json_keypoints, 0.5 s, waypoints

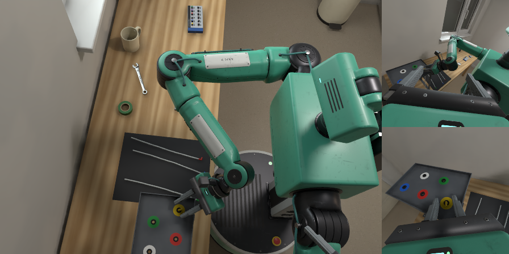R 430 190 340, 73 35 -59, 43 -90 0, 34. L 204 317 596, 53 -77 -35, -81 -58 6, 110. Camera 462 369 1364, -5 -40 -92, -100 -2 6
{"right": {"points": [342.6, 148.4, 411.3, 418.1, 214.1, 340.0, 441.3, 165.9, 340.2]}, "left": {"points": [140.4, 409.1, 638.1, 151.5, 278.5, 600.0, 256.7, 354.5, 592.1]}}

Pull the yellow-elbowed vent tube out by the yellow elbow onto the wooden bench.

{"right": {"points": [342.7, 148.4, 401.6, 418.1, 214.1, 329.9, 441.3, 165.9, 330.2]}, "left": {"points": [141.3, 408.8, 638.3, 152.4, 278.3, 600.2, 257.6, 354.2, 592.3]}}
